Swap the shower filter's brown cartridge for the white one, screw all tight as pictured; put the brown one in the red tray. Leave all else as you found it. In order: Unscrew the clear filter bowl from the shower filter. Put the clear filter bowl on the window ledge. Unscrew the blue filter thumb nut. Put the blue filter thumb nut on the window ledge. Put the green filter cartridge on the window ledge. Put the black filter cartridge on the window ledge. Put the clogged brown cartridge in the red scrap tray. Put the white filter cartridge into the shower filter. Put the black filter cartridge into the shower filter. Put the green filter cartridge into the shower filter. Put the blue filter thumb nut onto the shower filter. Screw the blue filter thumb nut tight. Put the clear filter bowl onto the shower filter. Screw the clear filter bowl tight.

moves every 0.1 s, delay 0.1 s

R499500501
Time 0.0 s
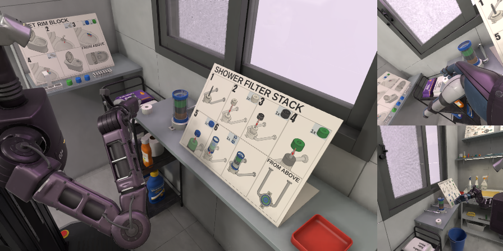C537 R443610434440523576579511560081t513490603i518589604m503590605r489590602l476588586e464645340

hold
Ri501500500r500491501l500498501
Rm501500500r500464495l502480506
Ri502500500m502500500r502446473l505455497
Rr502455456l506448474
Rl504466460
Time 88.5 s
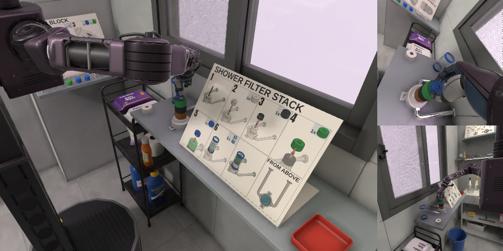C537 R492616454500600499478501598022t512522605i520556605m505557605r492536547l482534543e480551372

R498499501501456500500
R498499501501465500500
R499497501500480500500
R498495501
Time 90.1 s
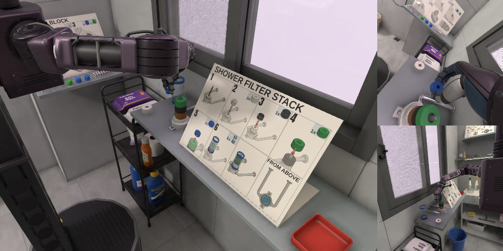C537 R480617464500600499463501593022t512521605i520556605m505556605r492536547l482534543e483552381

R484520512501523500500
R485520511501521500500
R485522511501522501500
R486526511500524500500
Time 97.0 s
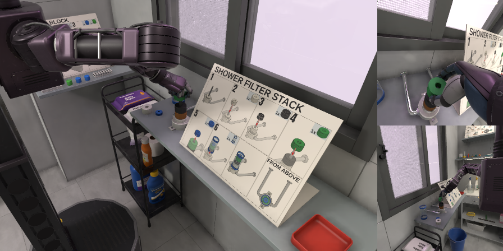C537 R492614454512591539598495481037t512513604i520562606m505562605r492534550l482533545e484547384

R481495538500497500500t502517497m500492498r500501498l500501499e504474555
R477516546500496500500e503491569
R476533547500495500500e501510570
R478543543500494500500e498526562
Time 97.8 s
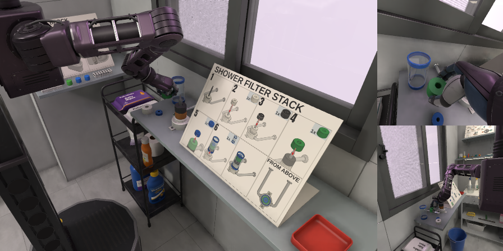C537 R477631483507591540600495493037t513512604i520562605m505562605r492535547l482535543e483553426

R498527502501499499500e499535494
R500517499e500521493
R500509499e499512497
R499504500500500500500e500506497
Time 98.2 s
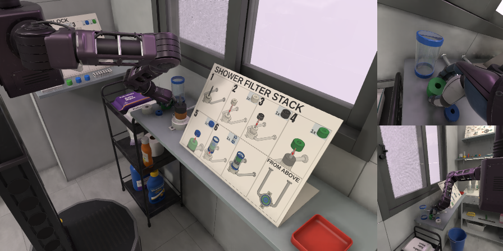C537 R476644485507591541600495495037t513512604i520562605m505562605r491536547l481535543e482567426

hold
R499499500
hold
Rt500509499i500496499m500496499
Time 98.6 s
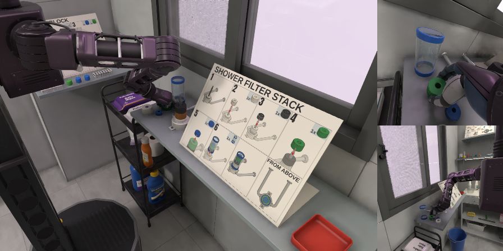C537 R476645485507591541600495495037t513512604i520562605m505562605r491536547l481535543e482568426

Rt501500500i500499500m500499500
R499499500500501500500t500498500i500502500m500502500
Rt500496500i500504500m500504500e499497504
Rt500491500i500512500m500513500r500500501l500500501
Rt500491500i500511500r501497503l501498503
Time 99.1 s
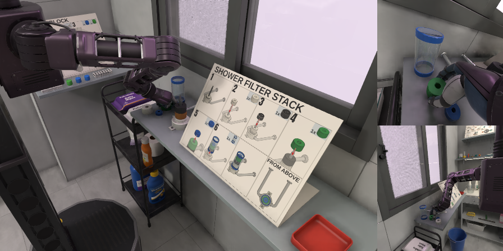C537 R476645485507591541600495494042t513510604i520564605m505564605r491536547l481535543e482568426

R499493500500501500500t500496500m500508500r500498505l501498505e500491504
R499480500i500502500r500499503l500499503e501476506
R500465497r500500502l500499504e502463502
R503455491500502500500r500501503l500499503
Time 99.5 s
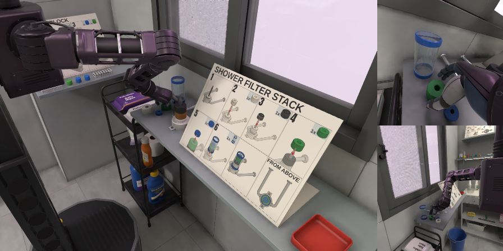C537 R476641485507591541600495493060t513503605i520575605m505575606r491534551l482534547e482563428

R508450481500504500500e503452481
R514450470501505500500r500501503e502452468
R519455461501506499500r500500502e503461451
R522464453501506500500e501475436
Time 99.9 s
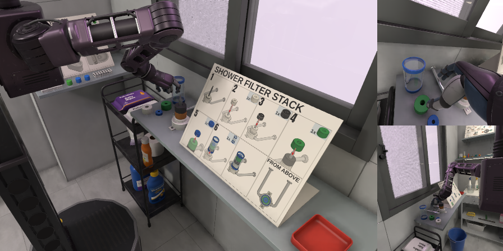C537 R480622477509591541599495489059t513503605i520574606m505575606r492535554l482533549e484544419

R523484452501506500500r500499501e501500431
R521508456501506500500e500528437
R515526469e500539455
R508532485500502499500e501534480
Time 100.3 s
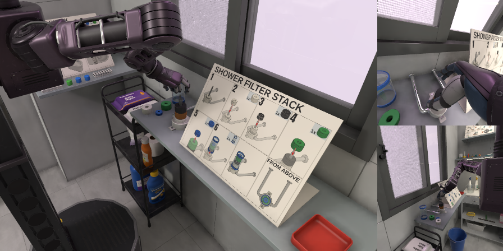C537 R489614458513590542598496480059t513503605i520574606m505575606r492534555l482533550e485543392

R502530496e501529497
R499524500500501499500e502522502
R499516500e500514501
R499507500e499508499
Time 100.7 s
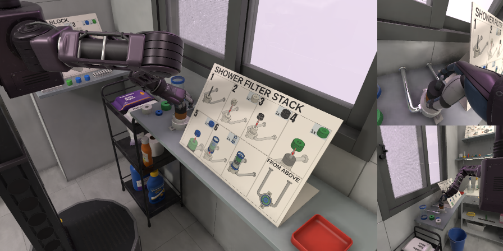C537 R492627454514590542597495478059t513503605i520574606m505575606r492534556l482533550e485555388

hold
hold
hold
Rt500505500i500496500m500495500
hold
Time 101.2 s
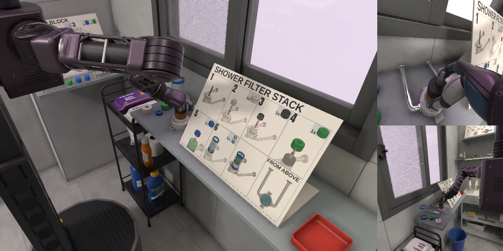C537 R492629454515590542597495478059t513503605i520574606m505575606r492534556l482533550e485557388

R499499501500499500500t500505500i500496500m500495500e499503494
Rt500504500i500496500m500495500e499504493
Rt500504500i500495500m500495500
R499500500500499500500t500504500m500495500
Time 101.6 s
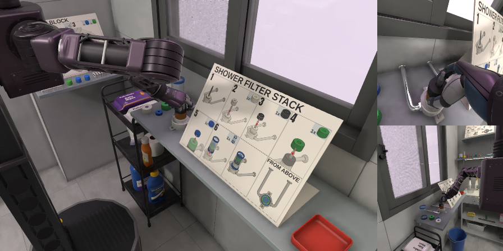C537 R492628454514590542598495479048t513509605i520570606m505569606r492534556l482533550e485558387

Rt499504500i500495500m500494500
Rt499504500i500495500m500494500e499503495
Rt500499500i500494500m500500499e498508493
R499500500500499500500t500503500i500498500m500498499
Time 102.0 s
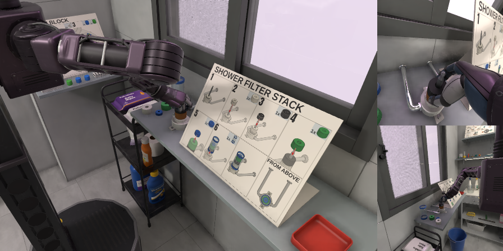C537 R492629454514590542598495480040t513512605i520565606m505564606r492534556l482533550e484559386

Rt501510499i499496499m500495498r500500498l501500499
Rt501516497i499494498m500492498l501500498
Rt501512498i499495499m500494499r500500497
R499497501500499500500t500512498i499494499m500493499l501500498
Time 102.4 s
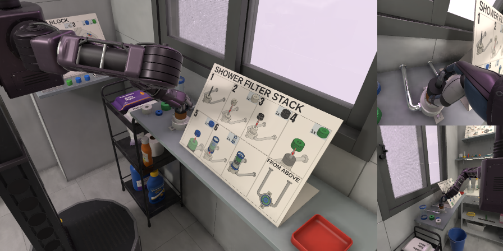C537 R492629454513590543598495480038t513513605i520564605m505564605r492534554l482533549e484560384

R499489500r500500498l501500498
R499479500i500493499r500500498
R499472501r500500498l500500498
R498470501
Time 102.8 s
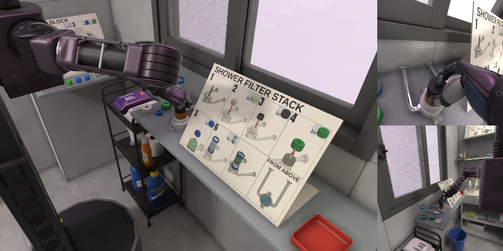C537 R492624454513590543598495481038t513513604i520564605m505564606r492534552l483533546e484558383

R498470501r500500498l500500498e499468500
R497471503e499466505
R488476513500496500500t502514498i499493499m500492498r500500498l500501499e500472515
R477486523499492500500t502515498r500501498e504477527
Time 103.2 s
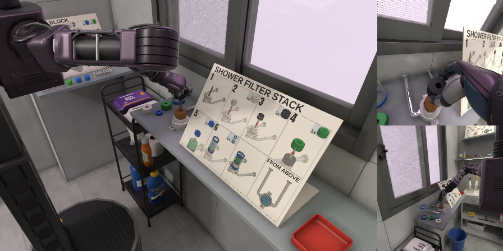C537 R491612454513589543598495481038t512513604i521563605m505564606r492533550l482533544e483548382

R466506525499487500500e506491536
R459527520500484500500l500501499e507509537
R458542508500481500500r500501499e507531521
R462549498500480500500
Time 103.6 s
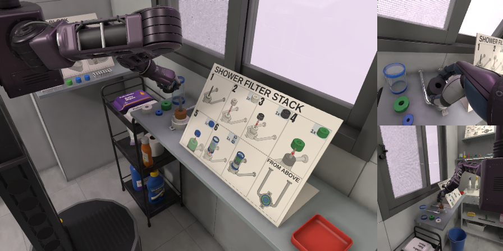C537 R479614463505590544600495498037t513513605i520563605m505563606r492534548l482534544e485544396

R471551492500482500500t501517497i499491499m500491498l500501500e499559480
R478550491501485500500m500491497r499501499e493561470
R488541493501490500500l500501500e491544475
R494531496500493500500e492528484
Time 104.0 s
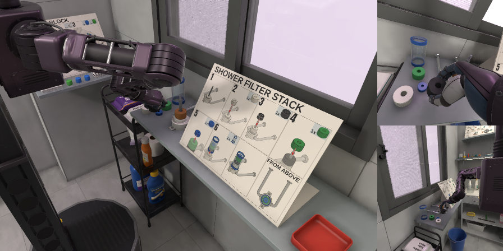C537 R466634461494590544597495524037t513513605i520563606m505563606r492535547l482535543e485566393

R499520499e494517491
R500513500e496512493
R500506500
hold
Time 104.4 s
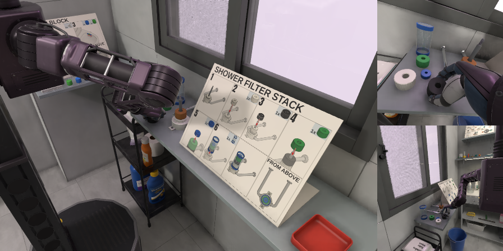C537 R464644461491590543595495530037t513513605i520563606m505563605r491536547l482535543e483575389

hold
hold
Rt500509499i499496499m500496499
R499500501500501500500t499500500i500499500m500499500e498504496
Rt500498500i500502500m500502500e497506494
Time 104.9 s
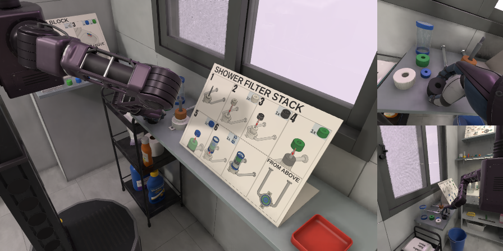C537 R464645460491590543595495529038t513513605i520563606m505563605r491536547l482535543e483575388

R499500500t500496500i500504500m500504500
Rt500491500i500512500m500511500r500500501l500500501e497505494
R499498500500501500500t500491500m500511500r500498505l500498504
R500486500t500495500i500507500m500507500r500499504l500499503e498498491
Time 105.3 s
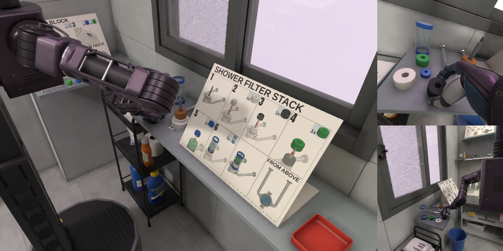C537 R464645460492590543596495528052t513506605i520571606m505570606r491536547l481535543e481578386

R501473501r500498504l501498504
R506462505500503500500t500501500r500500504l500500502
R514457508500507500500
R523452509501511500500l500500501e507468503
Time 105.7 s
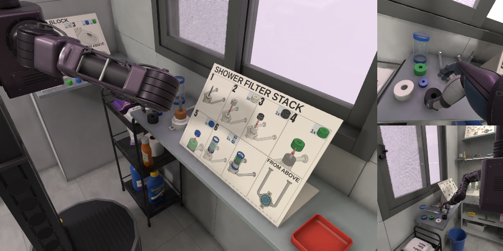C537 R466633461493590544597495525059t513503605i520575606m505575605r491534553l482533548e482574383

R529451508501514500500r500500502l501500501e509453510
R534453501500516500500e506450504
R536460493500517500500l500500501
R535485482500517499500l500500501e496482483
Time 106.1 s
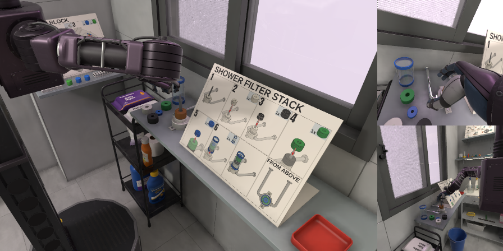C537 R480613463502589545600495504058t513504605i520575606m505575606r491534555l482534549e484557385

R531513475500516499500e495501486
R520535481500514499500
R508545490500511500500e504516516
R502541497500507500500e505512521
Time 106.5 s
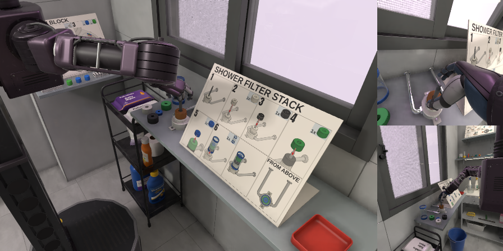C537 R491620454512589544598495482058t513504605i520575606m505575606r491534556l482534549e483556380

R500532500
R498524500500501500500e500518503
R498518499e498518500
R499510500e498513497
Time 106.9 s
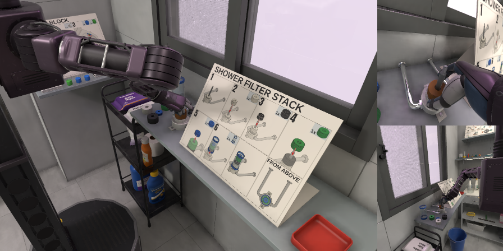C537 R492633454514589543597495478058t513504605i520575606m505575605r491534556l482534549e484562386

Re499505498
hold
R499499500
Rt500504500i500497500m500495500l501499501
hold
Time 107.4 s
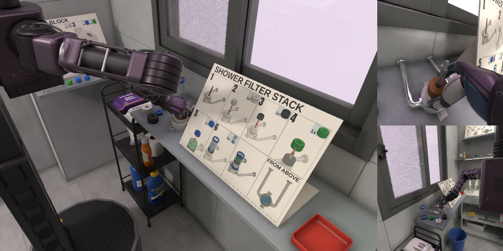C537 R492635454514589543597495478058t513504605i520575606m505575606r491534556l482534549e484565386

Rt500504500i500497500m500495500
Rt500504500i500497500m501495500e498505495
Rt500504500i500497500m501495500
R499500500500499499500i500496500m500495500
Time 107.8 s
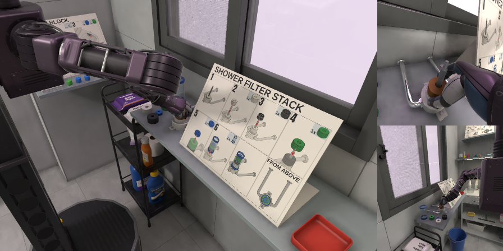C537 R492635454514589543597495478050t513508605i520572606m505569606r491534556l482533550e484566385

Rt500504500i500496500m500494500
R499500501500499500500t500504500i500496500m500494500
Rt500504500i500495500m500499500
Rt500499500i500494500
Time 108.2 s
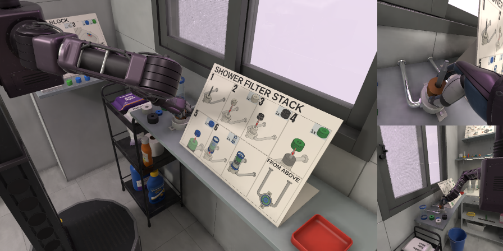C537 R492635454514589544598495479041t513512605i520567606m505564606r491534556l482533550e483567385

R498499501500499500500i500494499m500500499
Rt500503499i499498499m500496499
R499500500500499500500t500511499i499495499m500493498r500500498l500500498
Rt501517498i499492499m500490498
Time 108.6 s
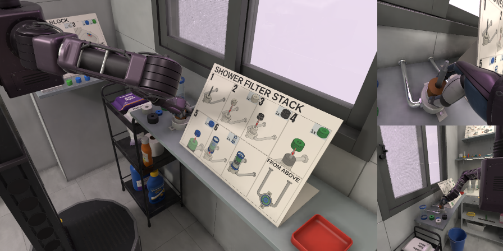C537 R492635454513589544598495480041t513511605i520564605m505565606r491534556l482533550e483566384

R498499500t501518497i499490498m500490497r500500497
R499499500500499500500l501500498
R499497501i499490498m499490497r500500498
R498484500r500500498l501500498
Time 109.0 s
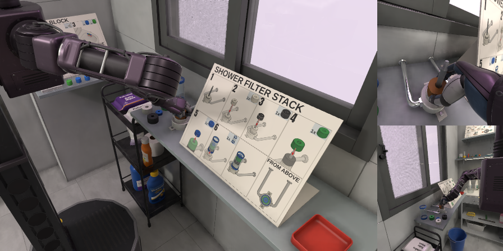C537 R492635454513589544598495481037t513513605i520563605m506564605r491534553l482533548e483566384

R498471500r500500498l500500498
R498463501e500478490
R498460501r500500498l500500498e501470495
R498459500
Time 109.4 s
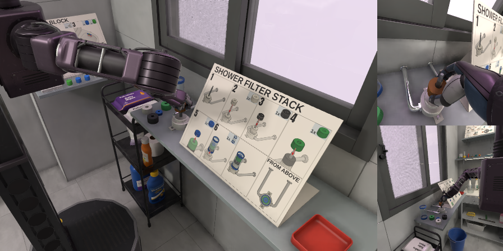C537 R492625454513589544598495482037t513513605i520563605m505563605r492534551l482533546e483561381

R499460498e496468492
R503464483500498500500r500501498l500501499e487473471
R508470467500496500500
R511482451500494500500
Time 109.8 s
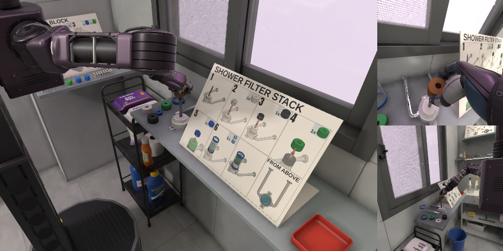C537 R492609451512589544598495483037t513513605i520563605m505563605r492534549l482533544e481549375

R512492441500493500500
R514498437500492500500
R514502438500491499500e428533445
R514505440500492499500e434520460
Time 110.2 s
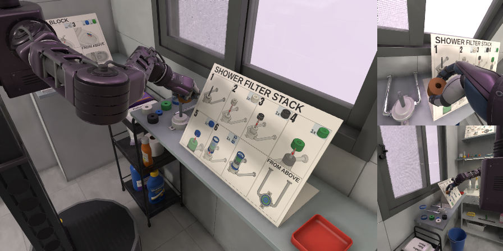C537 R498604428507589545600496493037t513513605i520563605m505563605r492534548l482534544e458559344

R514505444499494499500e447510474
R511504455500496500500
R508504468500497500500
R504503484
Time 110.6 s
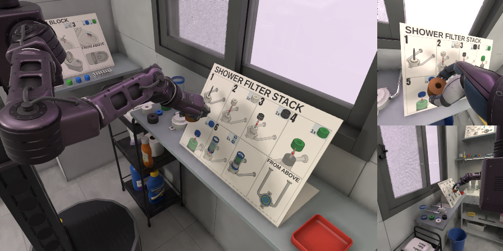C537 R503606405503589546600495502037t513513605i520563605m505563605r492534548l482534544e436565331

hold
R500500501
R500500502499500500500
hold
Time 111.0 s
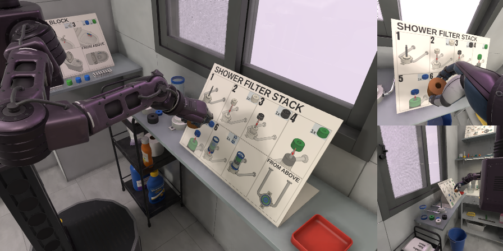C537 R504607400503589546600495503037t513513605i520563605m505563605r492534548l482534544e433564330

B500496500
B500489500
B500482500
B500475500
